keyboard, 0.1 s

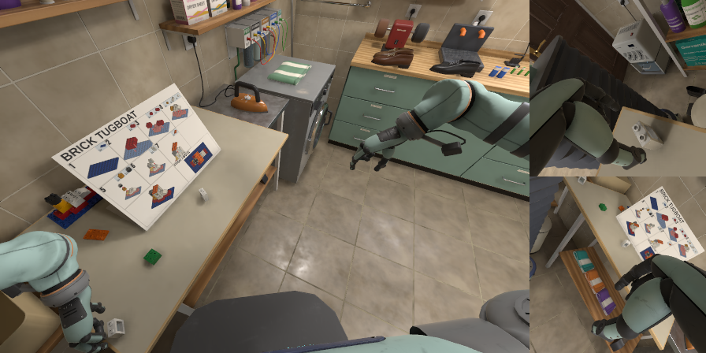R 257 378 348, 0 100 -1, -100 0 7, 32, tips 12 9 104, 13 69 105, 5 37 62. L -342 529 29, 0 100 0, -52 0 85, 39, tips 12 -4 104, 13 -75 105, 5 -36 62. Base. Camera 1502, 0 77 64, 100 0 0

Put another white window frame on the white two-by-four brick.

R> x1 L> f6 w1 e1 x8 thumb 0 -1 0 index 0 1 0
